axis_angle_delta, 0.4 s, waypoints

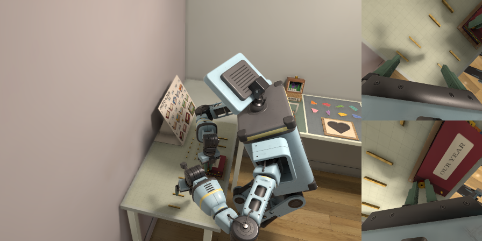R 320 40 45, 0 1 -100, -84 -54 -1, 18. L 407 259 113, 14 -32 -94, -92 -38 -1, 106. Base. Camera 333 1130 1222, 10 -78 -61, -99 -13 0

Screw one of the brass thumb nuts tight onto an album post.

right position: 0.0 -0.1 -0.1; rotation: -0.08 0.02 1.00 6.3; gripper: 3.3
left position: 0.0 0.0 0.0
